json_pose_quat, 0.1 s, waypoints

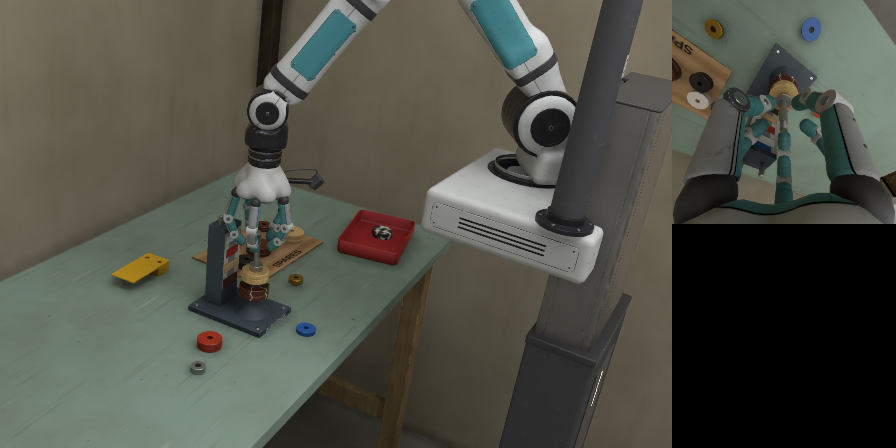R 458 261 170, -1 0 -100, 23 97 0, 42, tips 0 -29 147, 27 -9 147, 17 24 147, -17 24 147, -27 -9 147. Camera -269 1315 789, 43 -80 -41, -85 -52 12
{"arm": {"position": [0.458, 0.261, 0.170], "rotation": [0.003, -0.117, -0.993, 0.002], "gripper": 0.042, "thumb": [0.000, -0.029, 0.147], "index": [0.027, -0.009, 0.147], "middle": [0.017, 0.024, 0.147], "ring": [-0.017, 0.024, 0.147], "little": [-0.027, -0.009, 0.147]}}

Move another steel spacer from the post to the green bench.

{"arm": {"position": [0.458, 0.262, 0.135], "rotation": [0.002, -0.118, -0.993, 0.001], "gripper": 0.036, "thumb": [0.000, -0.025, 0.146], "index": [0.023, -0.007, 0.145], "middle": [0.014, 0.020, 0.145], "ring": [-0.014, 0.020, 0.145], "little": [-0.023, -0.008, 0.145]}}
